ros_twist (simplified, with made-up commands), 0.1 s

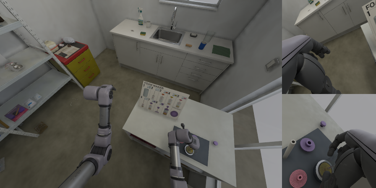R 344 -354 125, -4 -2 -100, -11 -99 2, 20, tips 15 22 108, 23 71 110, 5 43 74, -11 40 66, -27 38 59. L 564 264 342, 0 0 -100, -100 0 0, 96, tips 15 12 123, 26 -105 124, 5 -106 125, -16 -106 122, -40 -102 103. Base. Camera 229 8 942, 53 6 -85, 11 -99 0

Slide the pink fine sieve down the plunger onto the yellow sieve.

right_twist: {linear: {x: 0.030, y: 0.017, z: -0.045}, angular: {x: -0.01, y: 0.04, z: -0.63}}
right_gripper: {position: 0.020}
right_thumb: {thumb_x: 0.000, thumb_y: 0.000, thumb_z: 0.000}
right_index: {index_x: 0.000, index_y: 0.000, index_z: 0.000}
right_middle: {middle_x: 0.000, middle_y: 0.000, middle_z: 0.000}
right_ring: {ring_x: 0.000, ring_y: 0.000, ring_z: 0.000}
right_little: {little_x: 0.000, little_y: 0.000, little_z: 0.000}
left_twist: {linear: {x: 0.000, y: 0.000, z: 0.000}, angular: {x: 0.00, y: 0.00, z: 0.00}}
left_gripper: {position: 0.096}
left_thumb: {thumb_x: 0.000, thumb_y: 0.000, thumb_z: 0.000}
left_index: {index_x: 0.000, index_y: 0.000, index_z: 0.000}
left_middle: {middle_x: 0.000, middle_y: 0.000, middle_z: 0.000}
left_ring: {ring_x: 0.000, ring_y: 0.000, ring_z: 0.000}
left_little: {little_x: 0.000, little_y: 0.000, little_z: 0.000}
cmd_vel: {linear: {x: 0.000, y: 0.000}, angular: {z: 0.00}}
